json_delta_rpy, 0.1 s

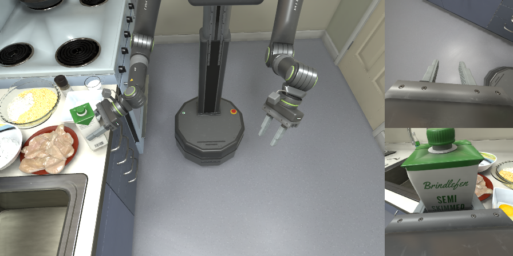R 525 -522 126, 48 -84 -27, -87 -49 -2, 67. L 619 99 196, 42 -31 -85, -84 -48 -24, 44. Camera 1013 -157 869, -54 2 -84, 3 100 0

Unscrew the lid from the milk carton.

{"right": {"position": {"x": -6.4, "y": -4.5, "z": -7.6}, "rotation": {"roll": 0.5, "pitch": 0.3, "yaw": -1.2}, "grip": 0.57}}
